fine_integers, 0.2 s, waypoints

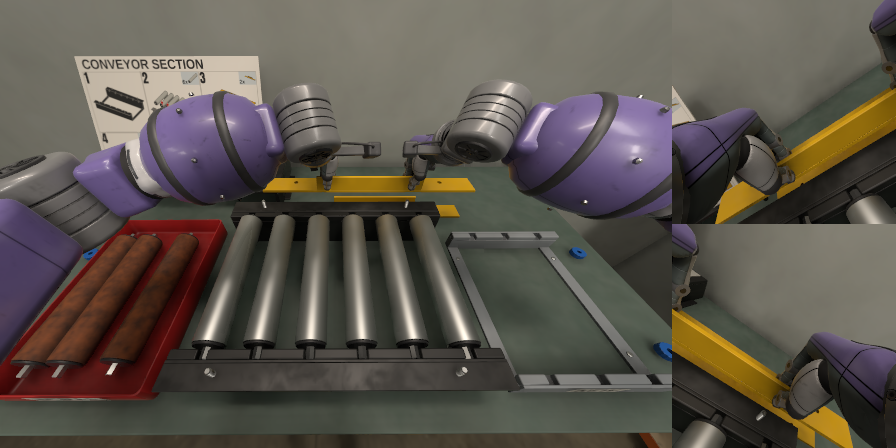R 582 -164 156, 14 0 -99, 99 1 14, 0, tips 15 36 124, 24 50 126, 6 50 125, -10 42 56. L 581 17 156, 15 0 -99, -99 -1 -15, 0, tips 15 -37 123, 24 -51 126, 6 -51 125, -10 -43 56. Base. Head 0 47. Camera 184 -1 448, 68 0 -73, 0 -100 0
58215,-16418,15587,21393,21521,1525,0,1540,3636,12357,2429,5006,12568,631,5027,12466,-1027,4236,5623,58144,1737,15613,-21541,21313,-1708,0,1515,-3734,12346,2386,-5083,12563,621,-5149,12462,-985,-4276,5587,0,0,0,-13,8202

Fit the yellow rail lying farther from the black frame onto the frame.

55607,-11116,15085,21402,21598,1422,0,2503,8826,8445,1313,1899,10666,304,2502,10637,-1025,4239,5616,55526,7046,15110,-21607,21376,-1511,0,2415,-8731,8658,1478,-2130,10802,339,-2574,10560,-983,-4292,5564,-4,-1,-4,-9,8199
